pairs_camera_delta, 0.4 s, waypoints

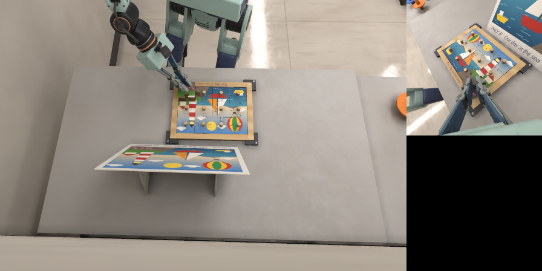R -64 -172 946, 52 52 67, -44 84 -31, 10. Base. Camera 895, -1 -35 -94

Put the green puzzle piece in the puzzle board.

position x=+1 y=+5 z=+14 rotation rx=-0.1 ry=-0.3 rz=-0.2 grip=-10 | base forward=+0 left=+0 turn_left=+0.0
